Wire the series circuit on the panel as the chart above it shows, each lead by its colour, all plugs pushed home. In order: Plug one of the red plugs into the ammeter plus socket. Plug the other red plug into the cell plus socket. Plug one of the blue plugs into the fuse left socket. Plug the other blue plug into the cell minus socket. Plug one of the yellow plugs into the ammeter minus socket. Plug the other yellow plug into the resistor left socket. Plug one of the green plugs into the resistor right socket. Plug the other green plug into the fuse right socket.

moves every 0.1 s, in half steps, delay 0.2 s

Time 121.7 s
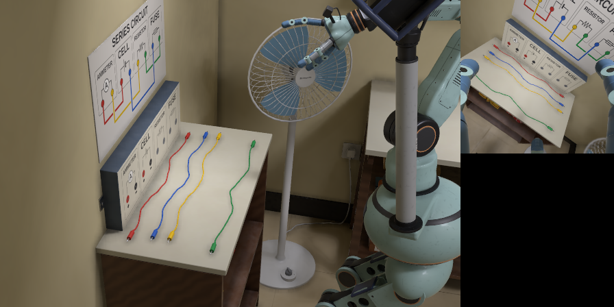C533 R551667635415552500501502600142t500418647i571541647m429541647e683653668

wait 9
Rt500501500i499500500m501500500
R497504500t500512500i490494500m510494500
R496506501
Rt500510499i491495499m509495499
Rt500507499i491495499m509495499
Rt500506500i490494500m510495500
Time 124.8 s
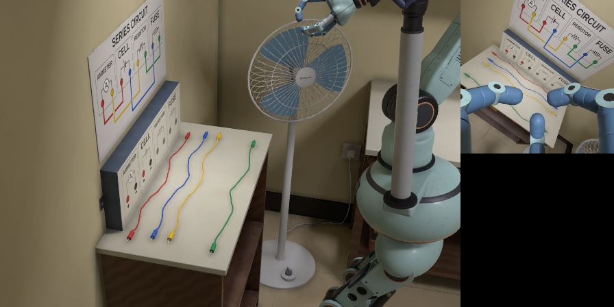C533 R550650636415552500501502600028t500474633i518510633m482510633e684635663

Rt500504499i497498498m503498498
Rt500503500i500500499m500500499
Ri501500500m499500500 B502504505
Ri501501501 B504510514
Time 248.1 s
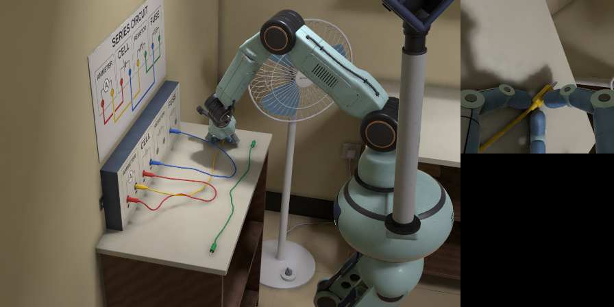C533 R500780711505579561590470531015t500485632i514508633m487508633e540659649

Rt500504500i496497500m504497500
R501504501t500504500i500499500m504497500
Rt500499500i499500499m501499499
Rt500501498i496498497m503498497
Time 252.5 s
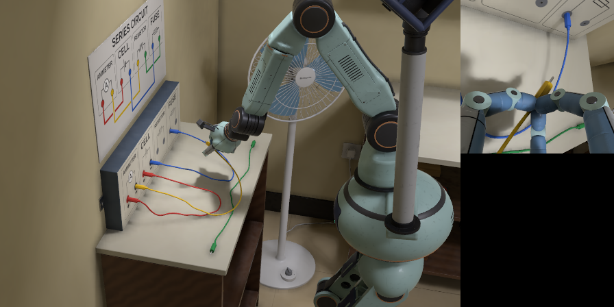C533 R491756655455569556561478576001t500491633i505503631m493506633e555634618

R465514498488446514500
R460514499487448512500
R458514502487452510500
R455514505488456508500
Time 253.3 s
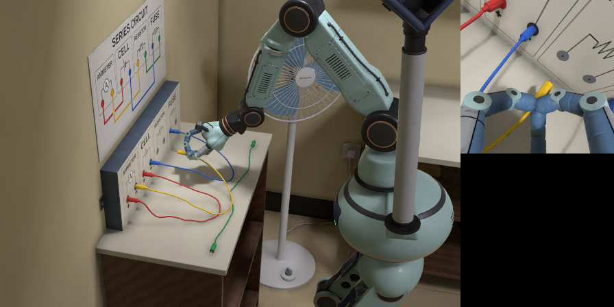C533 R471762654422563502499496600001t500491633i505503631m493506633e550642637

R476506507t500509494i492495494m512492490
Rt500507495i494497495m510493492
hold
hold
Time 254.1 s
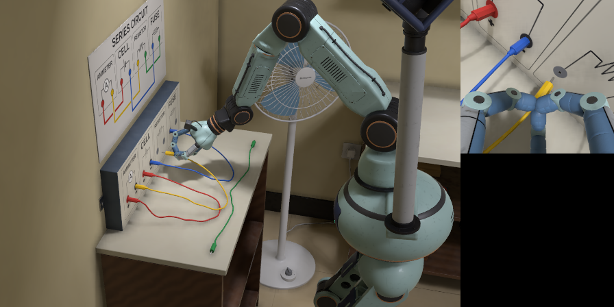C533 R462763656422563495493499600001t500491633i505503631m493506633e547647641

R490498504
R489500503
R491504503
R493504504
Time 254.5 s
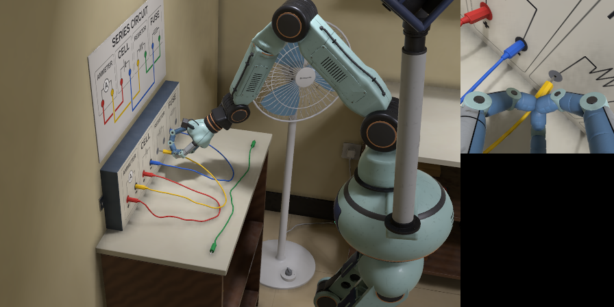C533 R460762656422563496493498600001t500491633i505503631m493506634e546647641

R493502504
R493500501
R493498501
R492498500t500509494m512492490
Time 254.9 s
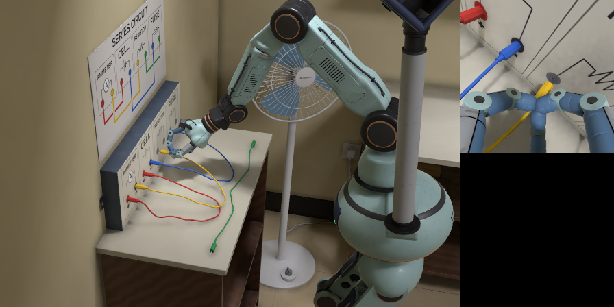C533 R459763657423563496493498600001t500491633i505503631m493506634e546648641

Rt500510493i490495492m513491488
Rt500511492i489494491m515490487
Rt500512492
hold
Rt500513491i487493489m517489485
R491500503t500514489i486492487m518488483
R486502502
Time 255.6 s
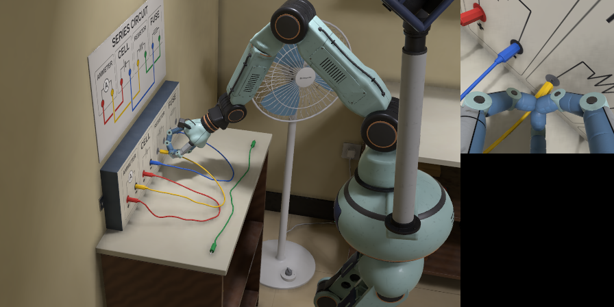C533 R458763657423563496493498600000t500491633i505503631m492506634e545648641

R486502502
R484500504
R482500504
R480500502
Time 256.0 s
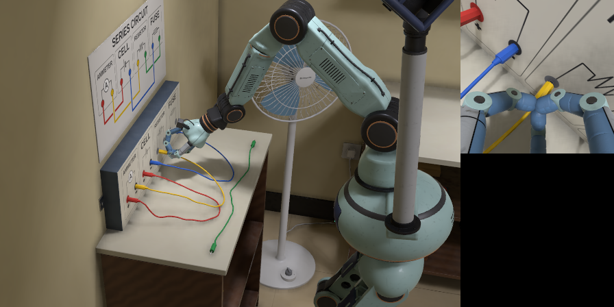C533 R457763657423563496493498600000t500491633i505503630m492506634e545649641

R480500502
R484500504
hold
R486500502501502501500
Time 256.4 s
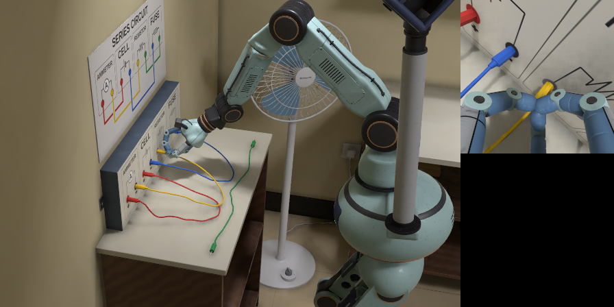C533 R456763658423563495493498600000t500491633i505503630m492506633e544649641

R490500501
R494500500
R496500501
hold
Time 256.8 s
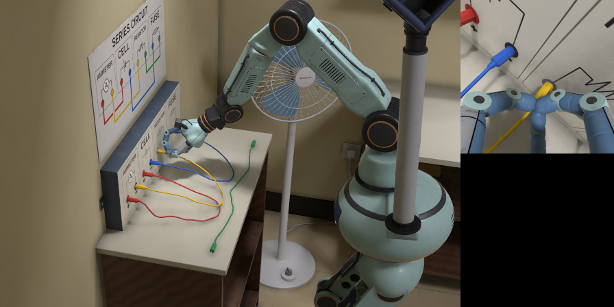C533 R456763658423563496493498600000t500491633i505503630m492506633e544649641

hold
R497500500
R501498499t500514490i486492488
R504498499t500508493i492495492m512492488
R507500499t500498498i503502499m500498495
R510500499t500490500i511506502m491503499
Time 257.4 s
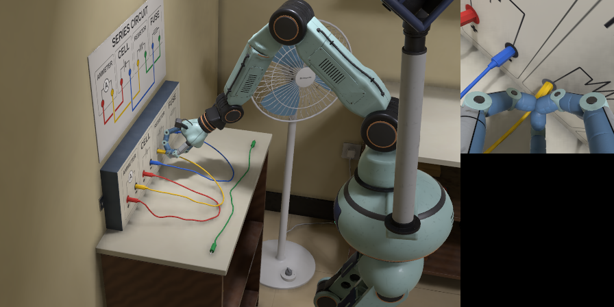C533 R456763657422563497493498600000t500491633i505503631m492506634e545649641

R511498497500498500500t500489501i511507503m489505500
R517492492t500492501m491505502
R526484486501496499500i504503501
R537480475503488497500
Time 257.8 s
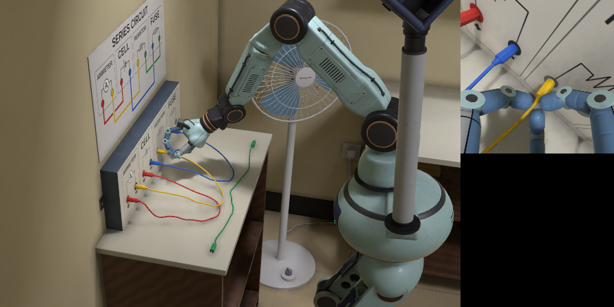C533 R458763657422563496493497600016t500483633i513507632m486508632e545648641

R545480463504480499500
R546480450506470497500
R548482437509462495500
R548486426511456495500
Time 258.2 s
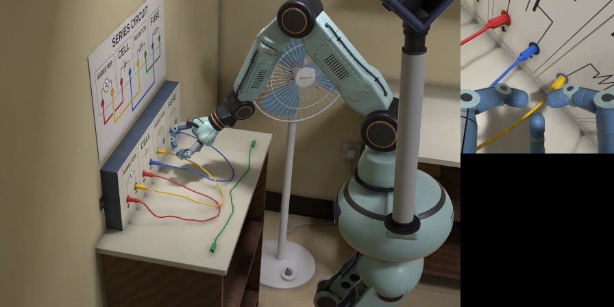C533 R467758650424564489482495598024t500480633i517510633m482510633e552641638

R547488419511450497500
R544490416511446497500
R542492416513444499500
R540496415513444499500
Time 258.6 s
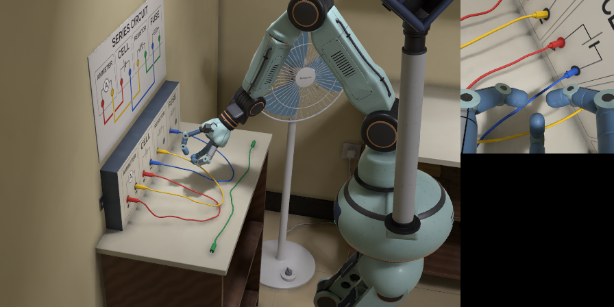C533 R478755633433568471450487585024t500480633i517510633m482510633e557635634

R537496415513444499500
R536498413513444502500
R535500415513444502500
R535506412511444503500
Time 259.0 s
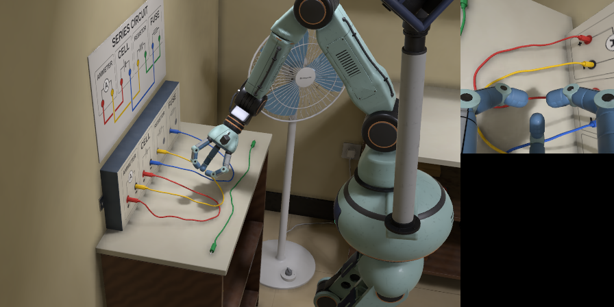C533 R487754614449572453420479556024t500480633i517510633m482510633e559633629

R533510410511446503500
R530516410510448504500
R526522411510450504500
R522530418507456504500
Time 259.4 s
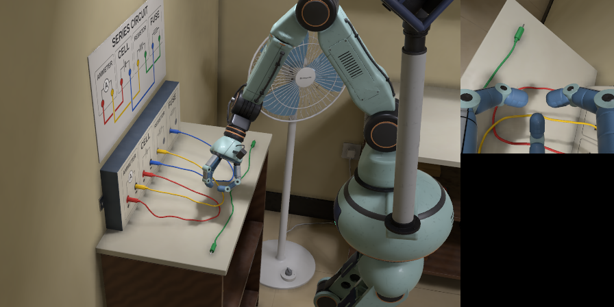C533 R494755597466575444406474522024t500480633i517510633m482510633e558633624

R519536427506464503500
R513542438503474503500
R507544449501482501500
R502542462501490501500
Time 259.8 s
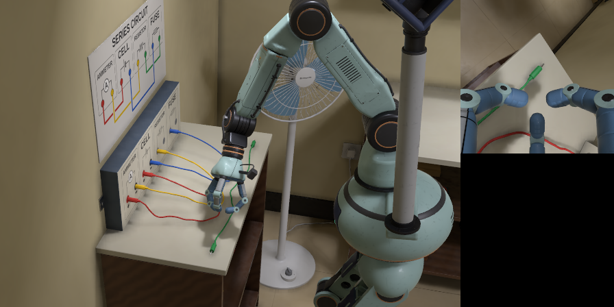C533 R500763577484579440406470486024t500480633i517510633m482510633e550638615

R498534474501496501500
R499520487
hold
hold
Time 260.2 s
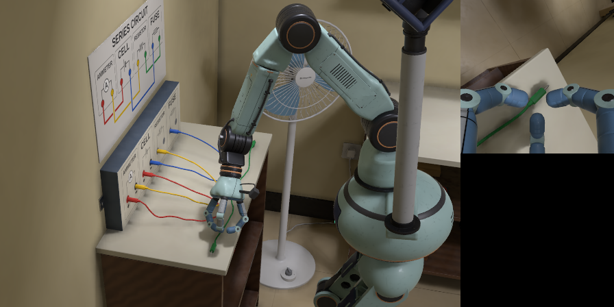C533 R501771569487579440407469479024t500480633i517510633m482510633e544643611

hold
R489512500
R479524498500502500500
R479530498
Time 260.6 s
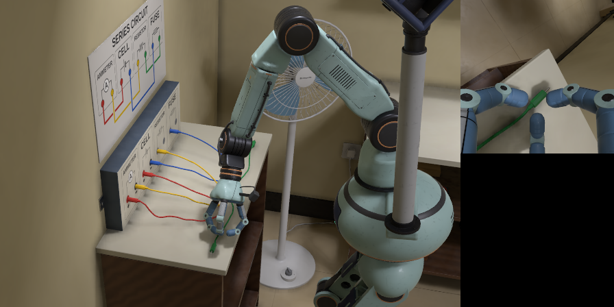C533 R500773569487579440407469479024t500480633i517510633m482510633e543644611

R486530500500502500500
R490526501
R494522500
hold
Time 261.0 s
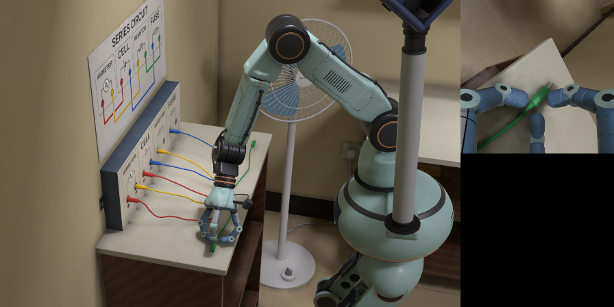C533 R496778569487579440407469480024t500480633i517510633m482510633e539649611

R500506500
hold
R500504500499500501500m499499501
Rt500499501m499498501
hold
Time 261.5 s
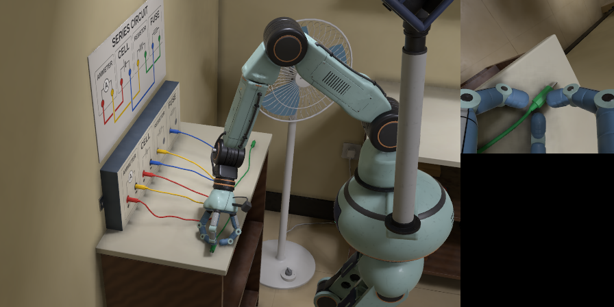C533 R496780569487579441407470481023t500481632i517510633m483511632e538651611

Rt500504501i496497500m504496500
hold
Rt500505500i496497500m504496500
Rt500504500i495497500m504497500
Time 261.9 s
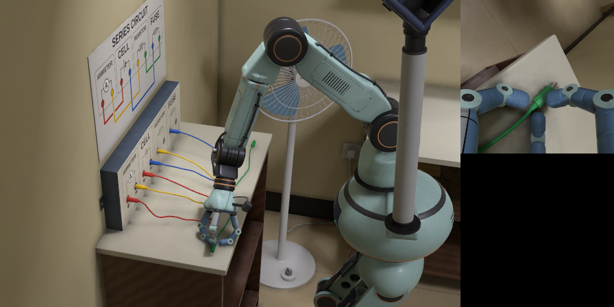C533 R496780569486579440407469481019t500483633i515509633m485509633e538651611

R499504499t500504500i495497500m504497500
Rt500504500i495497500m504497500
Rt500504500i499500499m500500499
Rt500504500m500500499
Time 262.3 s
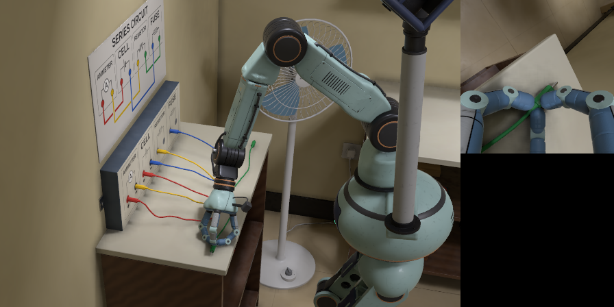C533 R496780569486579440407469481009t500488632i511506633m490506633e538651611

Rt500500499i497499498m502498498
Rt500501498i494496497m505496497
R499500499t500502498i494496497m506495497
R500492497m505496497
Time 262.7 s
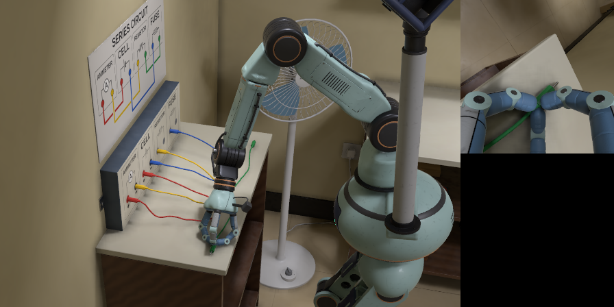C533 R496780569486579440407469481007t500490632i511506632m490507632e538651611

R501482499t500504497m506497496
R500474500i498499499
R500472500t500503498i498500499m504497497
R500472500t500503498i498499499m504496497
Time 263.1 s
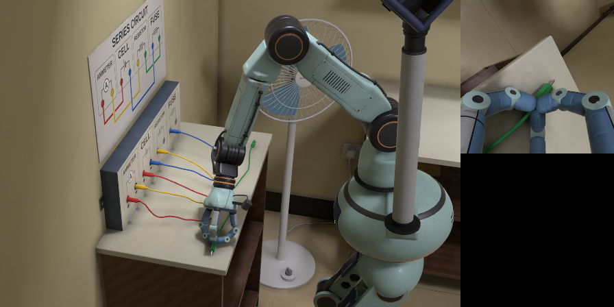C533 R496777569486579440407469481002t500490632i506503630m492506632e540648611

R500474500m505496497
R500484500i498499499
hold
hold
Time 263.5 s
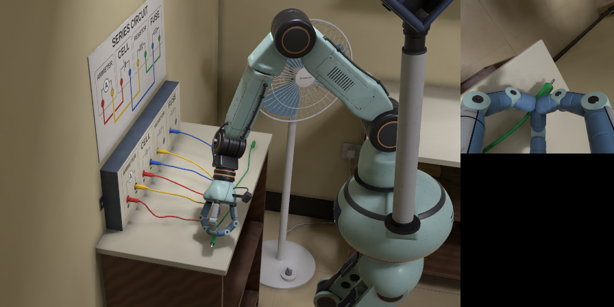C533 R496772569486579440407469481002t500490632i506503630m492506632e543645611

hold
R501480521499504499500t500506496i495498497m507494494
R500462544497512497500t500507495i493497495m509493492
R498460565496522496500m510493492
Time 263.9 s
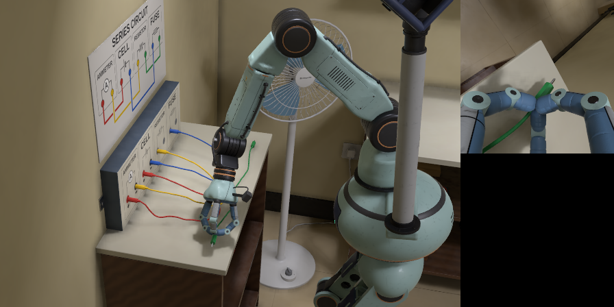C533 R496771569486579440407469481002t500490632i506503630m492506633e543645611

R495468582494532494500
R491476597493540496500
R489482607492548494500t500508495i493496495
R488486611490554493500
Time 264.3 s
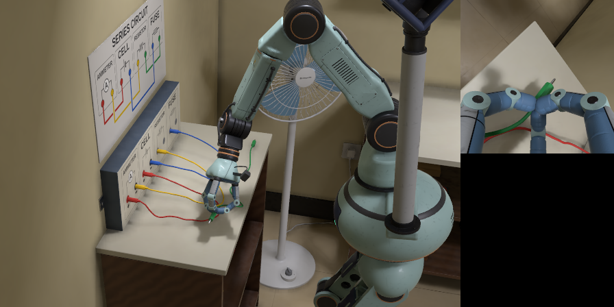C533 R495763585477577441404472501001t500490632i505503630m492506633e549639619

R485492611489556494500t500509494i492495494m512492490
R485496609489556494500t500510493i490494492m513491488
R483498607489554494500t500511493m514490488
R482500609487556495500
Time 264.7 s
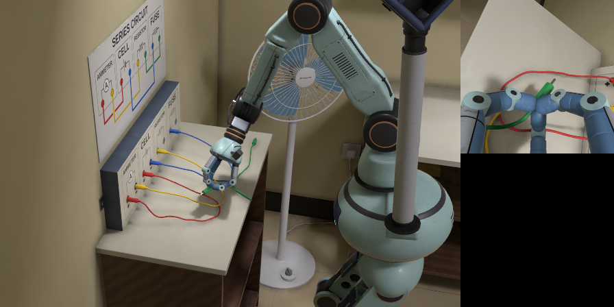C533 R491760610457574448412478542001t500490632i505503630m492506633e554636629

R481504607487556498500i489494492
R476504606489554500500
R474504605489554500500
R471504603489552500500
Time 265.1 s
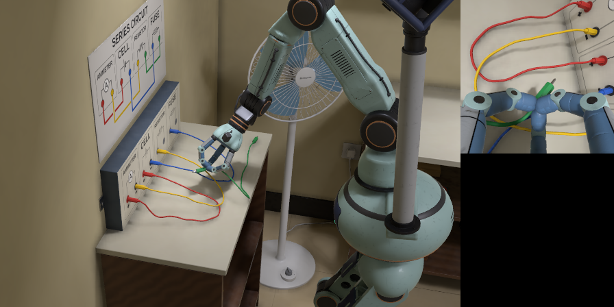C533 R487760634440570462436487576001t500491633i505503630m492506633e556637638

R467506595489550503500
R463508585491544503500
R459508575491536503500
R456508558494528503500
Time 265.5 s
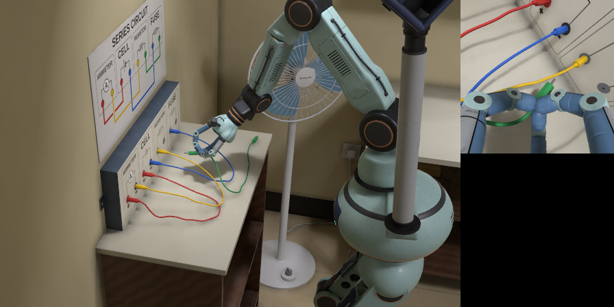C533 R479761659428567483473496596001t500491633i505503630m492506633e555642647

R456508547496522501500
R457508530499514501500
R463508519500508500500
R479504507
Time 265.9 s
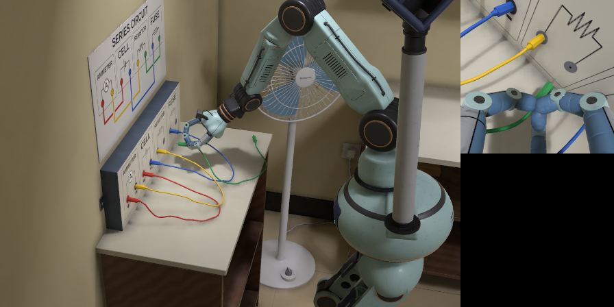C533 R469763670425566492489500599001t500491633i505503630m492506633e551647650

Rt500508494i492496494m511492491
R499498499
hold
hold
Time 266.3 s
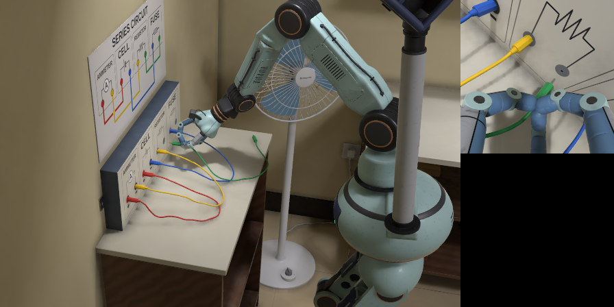C533 R467764671425566493491500600001t500491633i505503631m492506633e550648650

R497498500500500503500
R493494501498498504500
R491494503497498503500
R491494503497498503500
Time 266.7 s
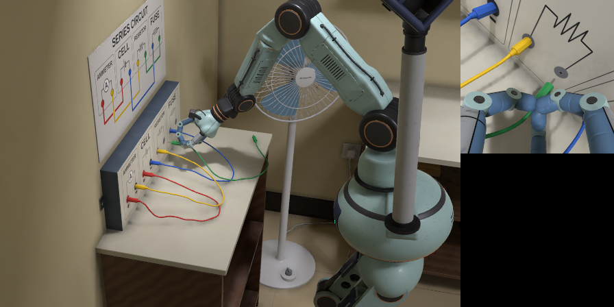C533 R466763671424565493491500600001t500491633i505503631m492506633e550648650

R491496503
R491498503
R491502503
R491506503
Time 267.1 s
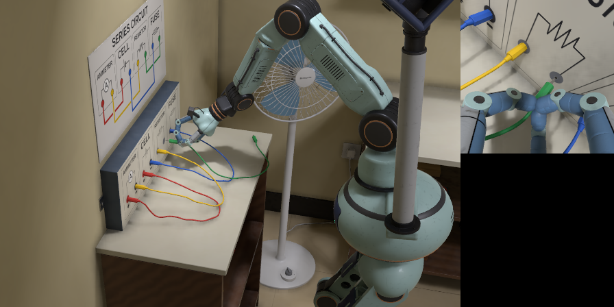C533 R464762672423564491489501599001t500491633i505503631m492506633e549649650

R493504501
R493498501
R493496501
R493498501t500509494i492495494m512491490
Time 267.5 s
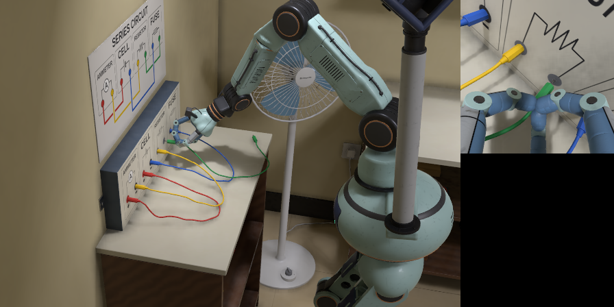C533 R462763672423564491489501599001t500491633i505503631m492506633e548650651

Rt500510493i491494493m513491489
Rt500511492i489494491m514490487
Rm515490487
hold
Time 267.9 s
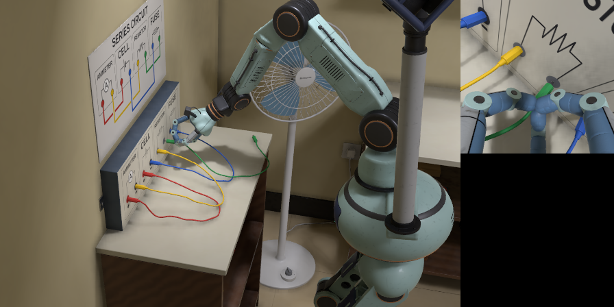C533 R462762672423564491489501599001t500491633i505503631m492506633e548650651

R496500501t500513491i487493489m517489485
R491502503t500514490i486492488m518488484
R487502504t500514489i486492487m518488483
R486502502
R486500502
R482500504
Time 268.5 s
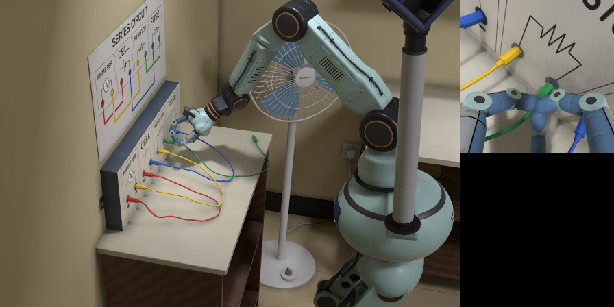C533 R461763673423564491489501599000t500491633i505503631m492506634e548651651

R480500505
R482500504
R484500504
hold
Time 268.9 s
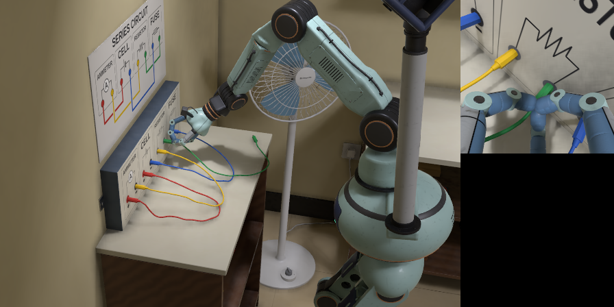C533 R459763673424564491489501599001t500491633i504503630m492506633e547651651

R486500502
R490498501
R494498500
R497498500
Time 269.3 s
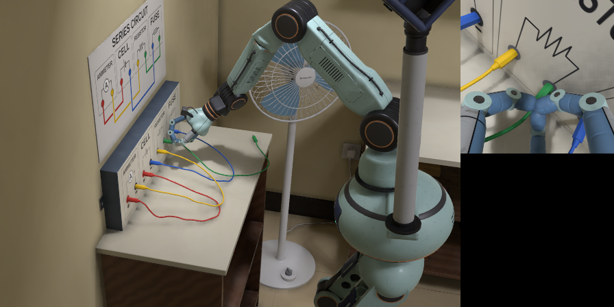C533 R459763673424564491489501599001t500491633i504503630m492506633e547652651

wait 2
R499498499
R501498499i486492488
R504498499t500509492i492495492m512491488
R507498499t500498498i503502499m501498496
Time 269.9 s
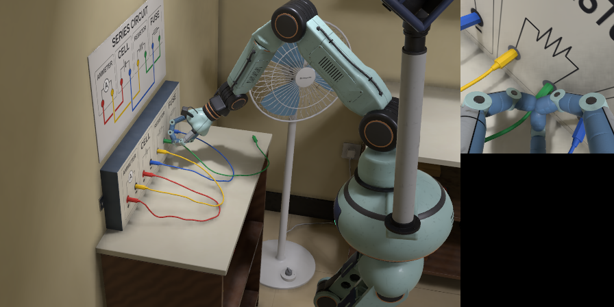C533 R459763673423564491489501599000t500491633i504503630m492506634e547651651

R509500497t500490500i512506502m492503499
R511498497t500489500i512507502m490504499
R520490498t500492501m489505501
R528484498501504499500m495502501
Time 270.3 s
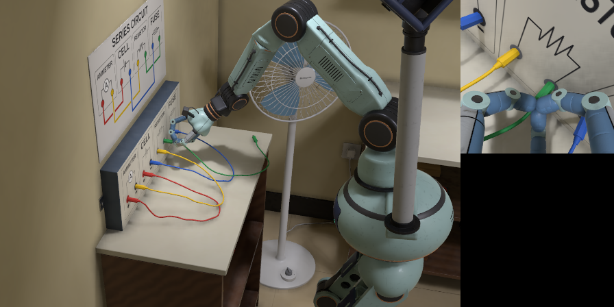C533 R460762673423563491489501599005t500488632i508505630m491506632e548651651

R542482501503510497500m499500500
R554480504506514497500
R563478511510524496500m501500500
R573480519512532492500
